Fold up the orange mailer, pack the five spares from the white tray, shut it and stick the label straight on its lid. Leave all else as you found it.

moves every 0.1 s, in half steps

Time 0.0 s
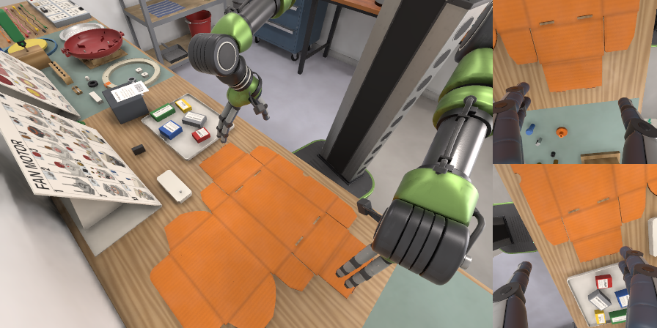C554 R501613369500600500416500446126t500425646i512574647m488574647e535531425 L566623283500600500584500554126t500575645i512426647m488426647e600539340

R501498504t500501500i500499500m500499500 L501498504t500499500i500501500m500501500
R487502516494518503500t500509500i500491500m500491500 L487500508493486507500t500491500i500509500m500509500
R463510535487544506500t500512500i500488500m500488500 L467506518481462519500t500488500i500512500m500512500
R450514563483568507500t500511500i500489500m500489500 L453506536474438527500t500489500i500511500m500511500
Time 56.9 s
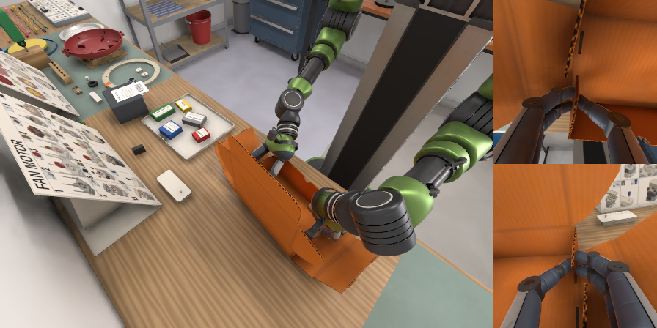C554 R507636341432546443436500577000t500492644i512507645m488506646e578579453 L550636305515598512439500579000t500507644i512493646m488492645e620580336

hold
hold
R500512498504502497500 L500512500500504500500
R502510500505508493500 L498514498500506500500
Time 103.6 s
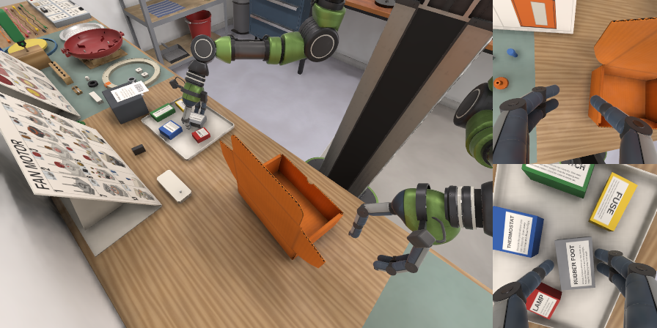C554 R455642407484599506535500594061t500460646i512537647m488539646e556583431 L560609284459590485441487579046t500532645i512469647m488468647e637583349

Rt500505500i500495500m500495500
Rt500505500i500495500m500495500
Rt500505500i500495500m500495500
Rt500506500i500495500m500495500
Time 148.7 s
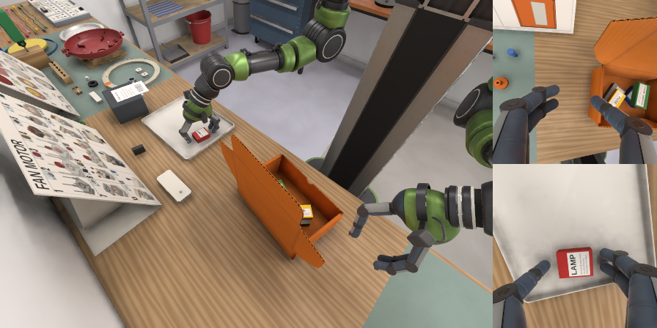C554 R463642388492599511580500560074t500454645i512545647m488545646e560583430 L560609284459590485441487579046t500532645i512469647m488468647e637583349

hold
Rt500505500i500496500m500495500
Ri500495500
Rt500505500m500495500
Rt500505500i500495500m500495500
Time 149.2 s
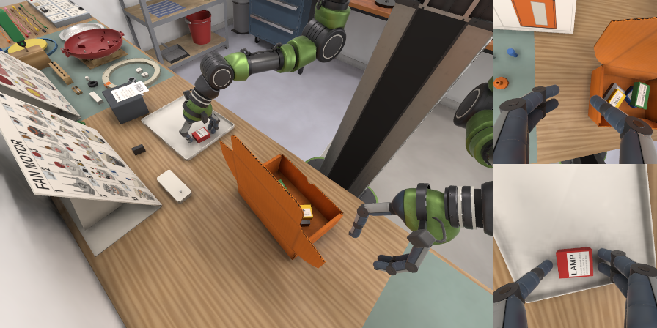C554 R463642388492599511580500560065t500459645i512541647m488541646e560583430 L560609284459590485441487579046t500532645i512469647m488468647e637583349

Rt500505500i500495500m500495500
Rt500505500i500495500m500495500
Rt500505500i500495500m500495500
Rt500505500i500495500m500495500
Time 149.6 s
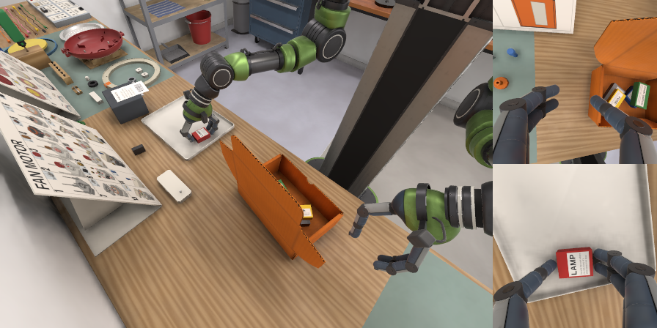C554 R463642388492599511580500560056t500464645i512536647m488536646e560583430 L560609284459590485441487579046t500532645i512469647m488468647e637583349

Rt500505500i500495500m500495500
Rt500505500i500495500m500495500
Rt500500501i500495500m500495500
Rt500503499i500497499m500498500
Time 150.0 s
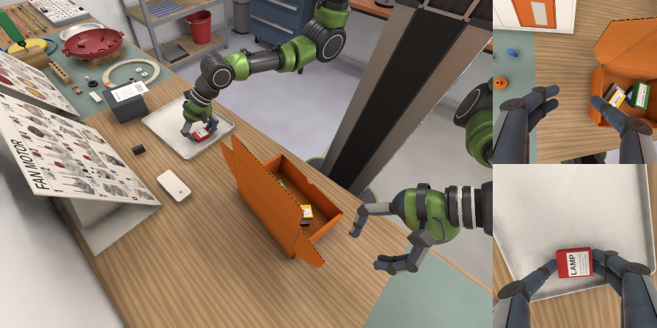C554 R463642388492599511580500560047t500467646i512531647m488531647e560583430 L560609284459590485441487579046t500532645i512469647m488468647e637583349

Rt500510497i500493498m500494499
Rt500517495i500490497m500490498
R500494500t500517495i500488497m500488497
R500470500t500516496i500486497m500487497
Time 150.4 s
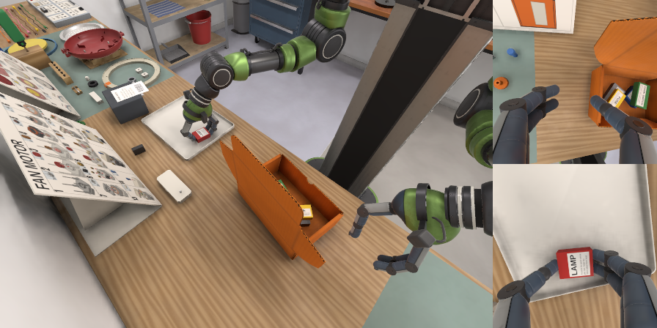C554 R463642388492599511580499560044t500470644i512531646m488531646e560583430 L560609284459590485441487579046t500532645i512469647m488468647e637583349

R504440497
R521406480500492502500
R540388463500484500500
R541408465500484500500
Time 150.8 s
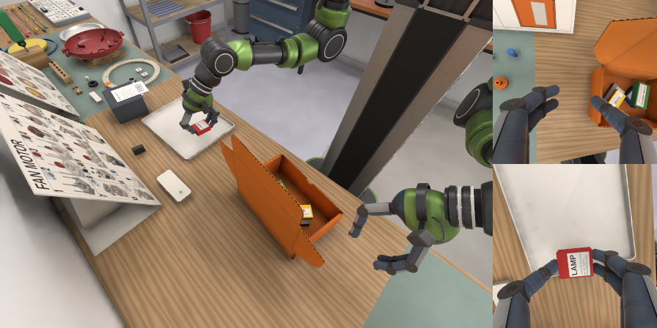C554 R466629385491599511577500564044t500470644i512531646m488531646e561583430 L560609284459590484441487579046t500532645i512469647m488468647e637583349

R529442477
hold
hold
hold
